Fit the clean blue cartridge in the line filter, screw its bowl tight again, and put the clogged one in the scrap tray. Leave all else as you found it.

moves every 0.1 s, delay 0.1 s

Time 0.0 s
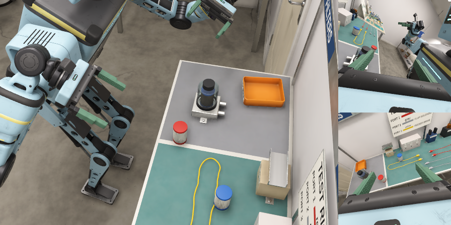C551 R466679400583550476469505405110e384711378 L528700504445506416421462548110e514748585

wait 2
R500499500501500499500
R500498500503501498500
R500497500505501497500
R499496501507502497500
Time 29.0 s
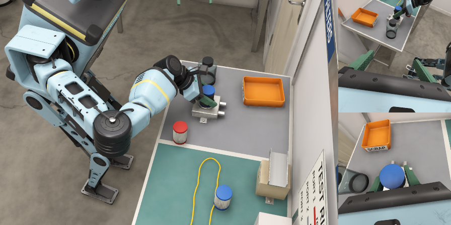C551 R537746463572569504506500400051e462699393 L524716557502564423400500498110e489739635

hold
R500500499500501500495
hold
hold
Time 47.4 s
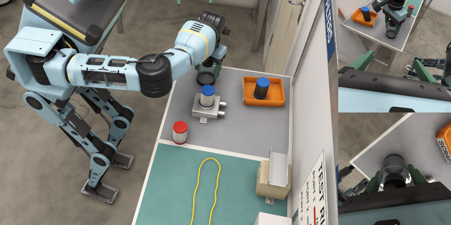C551 R534749498500600500583500444069e488690437 L524715557502564423400500498110e489739635

hold
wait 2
R500488500500497500500
R500474499500493500500
R499460495500488500500
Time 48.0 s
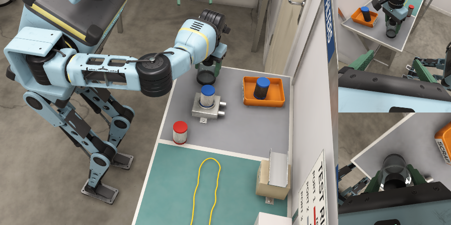C551 R534746498500600500585500447069e488689437 L524716557502564423400500498110e489739635

R498453490500485500500
R498450482500483500500
R498453474500483501500
R498458466500483501500
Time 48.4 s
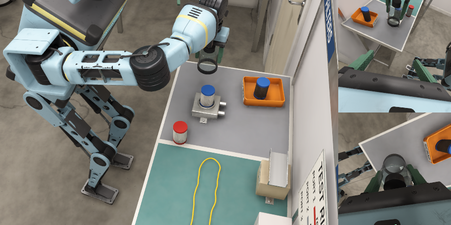C551 R533724490500600500596500471069e485678432 L524716557502564423400500498110e489739635

R497465460500483501500
R496479455500484501500
R497492452500484500500
R498507460500486500500
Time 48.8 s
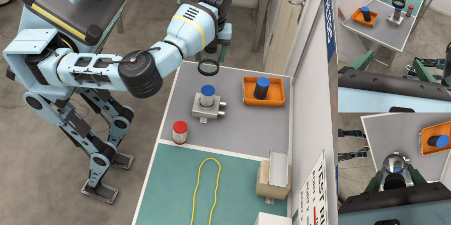C551 R532714474500600500600500492069e480674423 L524716557502564423400500498110e489739635

R498515471500489501500
R499515484499493501500
R500510492499496500500
hold
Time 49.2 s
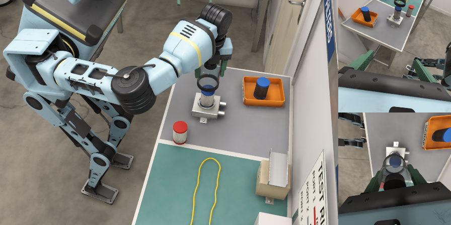C551 R531719463500600500600500507069e476679412 L524716557502564423400500498110e489739635

hold
hold
R500510500500494500500
R501521500500487500500
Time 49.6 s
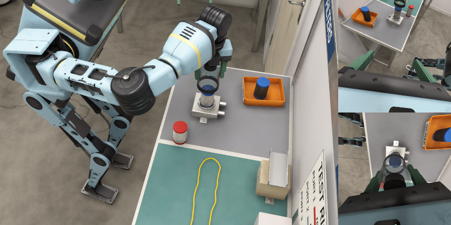C551 R531720462500600500600500509069e476679412 L524715557502564423400500498110e489739635

R501527500501484500500e500511496
R501527500501484500500e500512496
R500526500500485500500
R500524500500487500500
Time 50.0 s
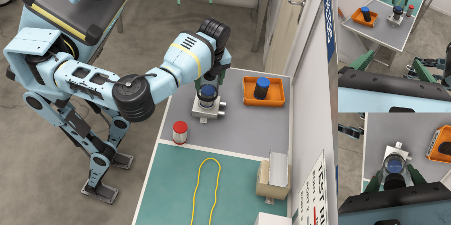C551 R531733463500600500594500534069e476686410 L524716557501564423400500498110e490740635

R501517500500492500500
R500515500
R500510501
R500507500
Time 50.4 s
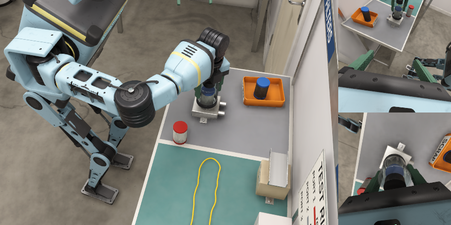C551 R531740463500600500591500541069e476689410 L524715557502564423400500498110e490739635

R500504500
hold
hold
R500501500500511500500
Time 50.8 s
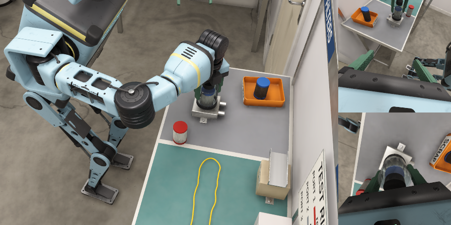C551 R531740463500600500591500541069e476690410 L524715557502564423400500498110e490739635

R500501500500524500500
R500501500500537500500
R500501499500546500500
R500501499500550500500
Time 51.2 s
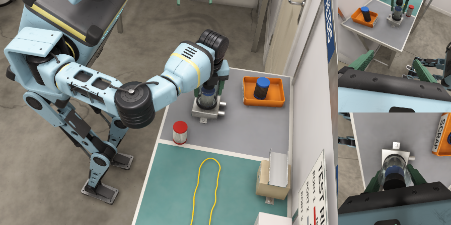C551 R531740463500600500600500492069e476690410 L524716557502564423400500498110e490739635

R500501499500551500500
R500501499500551499500
R500501499500551499500e499494500
R500501499500551499500
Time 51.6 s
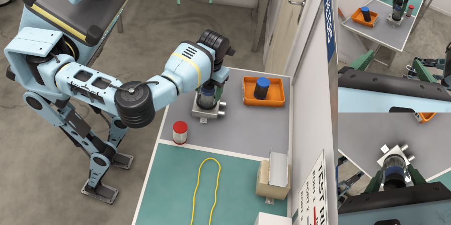C551 R531741463499600500566501425069e476689410 L524715557502564423400500498110e489739635

R500501499500550499500
R500501499499551499500
R500502499499551499500
R500502499499551499500
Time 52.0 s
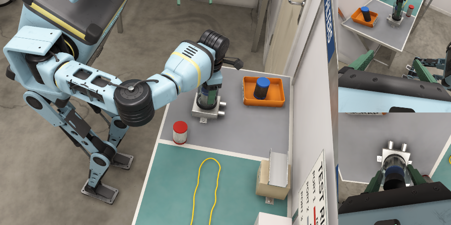C551 R531741463499600501506501400069e476688410 L524716557502564423400500498110e489739635

R500502499499551499500
R500502498499551499500
R500502498499550499500
R500502499498551499500e500493501
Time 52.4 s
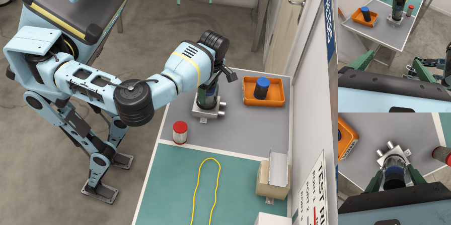C551 R531741463499600501436501423069e476687410 L524716557502564423400500498110e489739635

R500502499498552499500
R500502499498551499500
R500502499499551500500
R499502499499550500500
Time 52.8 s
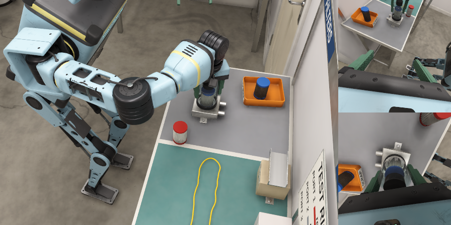C551 R531741463500600501401500490069e476685410 L524715557502564423400500498110e490739635

R499502499499547500500
R499502499499529500500
R499501499499510500500
hold
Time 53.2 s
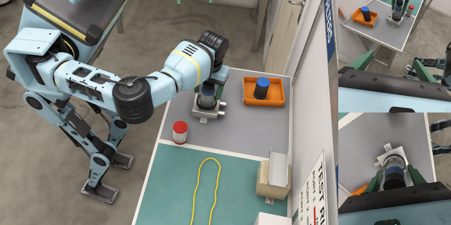C551 R531741463500600501409499542069e475685410 L524716557502564423400500498110e490739635

hold
R499502499499501500514
R499502499499499500500
R500500499499480500500
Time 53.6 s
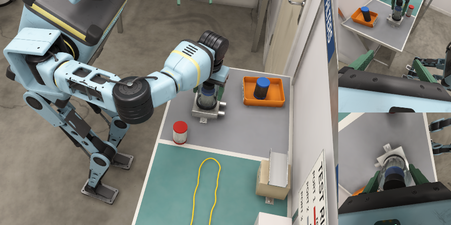C551 R531741463500600501410499544082e475685410 L524716557502564423400500498110e490739635

R501499500499458500500
R501500501500448500500
R500500501500446500500
R500499500500446500500e500500500
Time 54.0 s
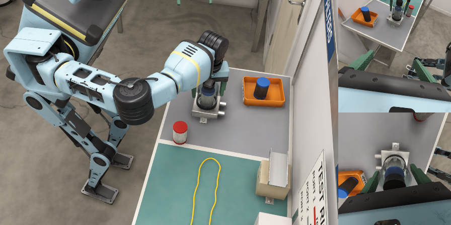C551 R531741463500600500401500484083e476686410 L524716557502564423400500498110e490739635

R500499500500446501500
R500499500500446501500
R500501500500446500500
R500500500500446500500
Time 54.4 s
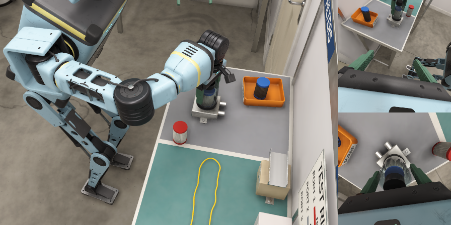C551 R531741463500600500452500412083e476687410 L524716557502564423400500498110e489739635

R500499500500446500500
R500500501500446500500
R500500500500446501500e500500500
R500500500500446501500
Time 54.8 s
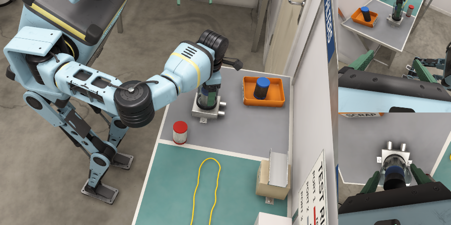C551 R531741463500600500531500405083e476688410 L524716557502564423400500498110e489739635

R500499500500446500500
R500500500500446500500
R500500500500446500500
R500500500500446501500e500498501
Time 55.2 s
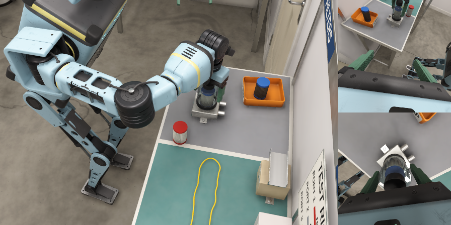C551 R531741463500600500590500457083e476690410 L524715557502564423400500498110e490739635

R500500500500446501500
R501500500500446500500
R500502500500446500500
R500500500500446500500
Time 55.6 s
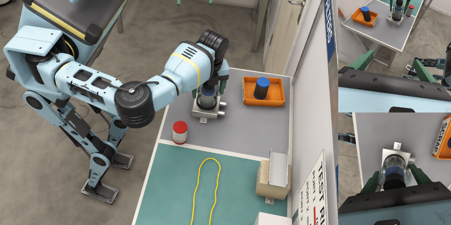C551 R531741463500600500597500526083e476690410 L524716557502564423400500498110e489739635

R500500500500450501474
R500500500500471501500
R500500500500496500500
R500500500500523500500
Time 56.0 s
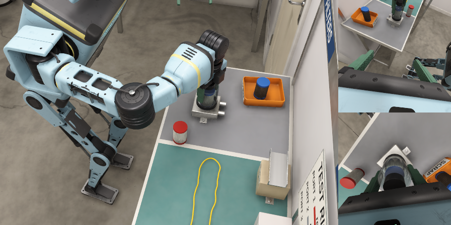C551 R531741463500600500569500572069e476691410 L524716557502564423400500498110e489739635

R500500500500543499500
R500500500500551499500
R500500500500553499500e500495500
R500500500500553499500
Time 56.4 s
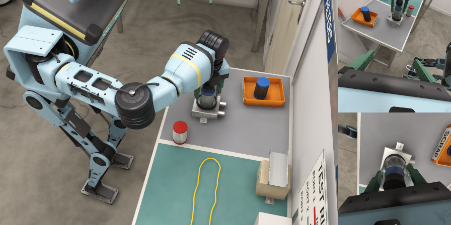C551 R531741463500600500600500510069e476690410 L524716557502564423400500498110e489739635

R500500500500554499500
R500500500499554499500
R500500500499554499500
R500500500499553499500
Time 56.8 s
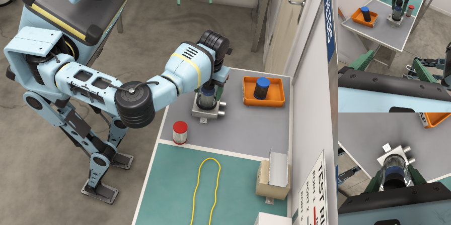C551 R531741463499600501582501443069e476689410 L524715557502564423400500498110e489739635

R500500500499554499500
R500500500499554499500
R500500500499554499500e500493501
R500500500498553499500
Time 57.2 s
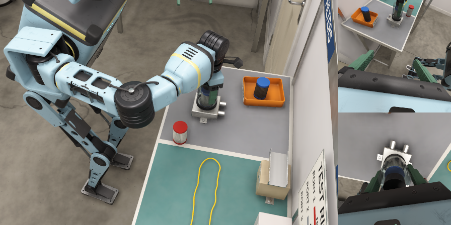C551 R531741463499600502506502400069e476688410 L524715557502564423400500498110e489739635

R500500500498553499500
R500500500498554499500
R500500500498553499500
R500500499498554500500
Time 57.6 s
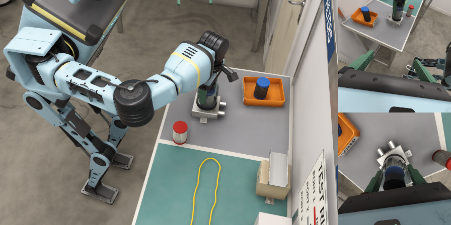C551 R531741463500600502440501420069e476687410 L524716557502564423400500498110e489739635

R500500499498553500500
R500500499498553500500
R500500500498553500500
R500500500499553500500
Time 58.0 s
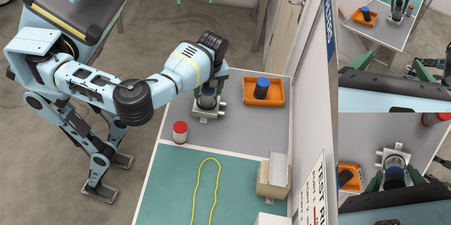C551 R531741463501600501401501487069e476687409 L524716557502564423400500498110e489739635

R500500500499550500500e500492502
R500500500499531500500
R500500500499511501500
hold
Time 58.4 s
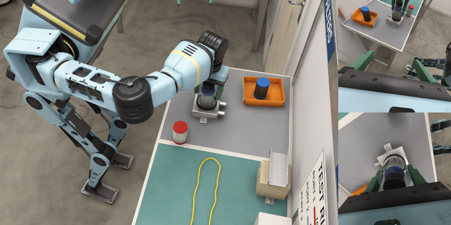C551 R531741463500600501410500543069e476685410 L524715557502564423400500498110e490739635

hold
R500500500499502500514
R500500500499500500500
R500500499499481501500
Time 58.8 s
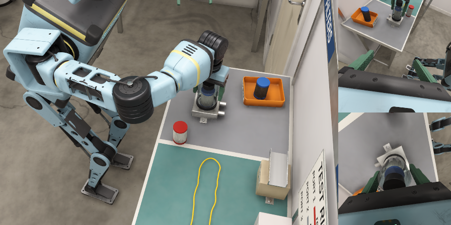C551 R531741463501600500411501545083e476684410 L524715557502564423400500498110e490739635

R500500500500459501500
R500500500500450501500
R500500499500449501500
R500500500500448501500
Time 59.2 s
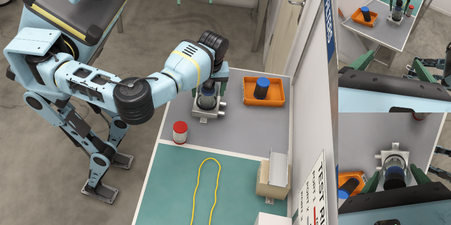C551 R531741463500600500402500478083e476686410 L524716557502564423400500498110e489739635

R500500500500448500500
R500500500500448500500
R500500500500448500500e500500500
R500500500500448500500
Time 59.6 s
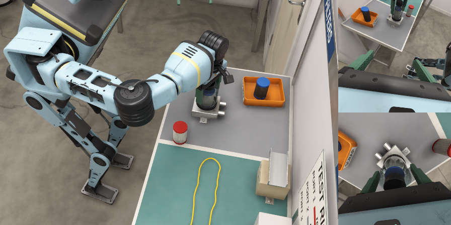C551 R531741463500600500446500416083e476688410 L524715557502564423400500498110e489739635

R500500500500448500500
R499501500500449501500
R500500500500448501500
R500500500500448500500
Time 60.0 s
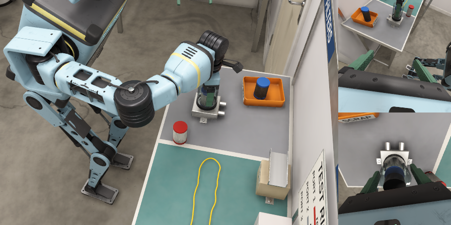C551 R531741463500600500520500402083e476689410 L524716557502564423400500498110e489739635

R500500500500448500500e500499500
R500500500500448500500
R500499500500448500500
R500500500500448501500
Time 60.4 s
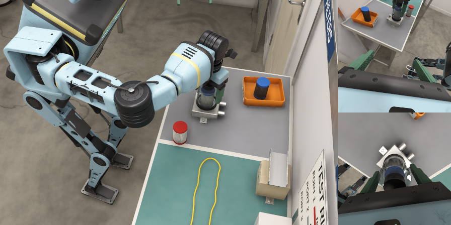C551 R531741463500600500583500445083e476689410 L524716557502564423400500498110e489739635

R500500500500448501500
R500500500500448500500
R500500500500448500500
R500500500500448501500e500500500
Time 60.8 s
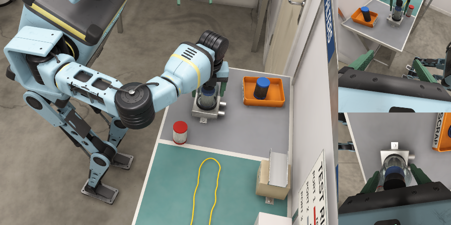C551 R531741463500600500599500510083e476690410 L524716557502564423400500498110e489739635

R500500501500449501500
R500500501500449500500
R500500500500452500475
R500500499500471500500
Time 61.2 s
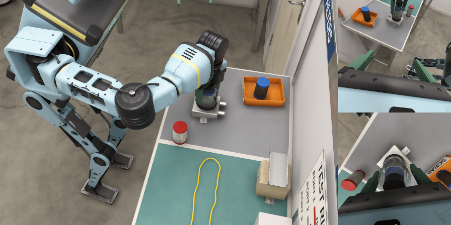C551 R531741463500600500565500576083e476691410 L524715557502564423400500498110e490739635

R500500500500495500500
R500500500500523500500
R500500500500544500500e500495501
R500500500500552500500
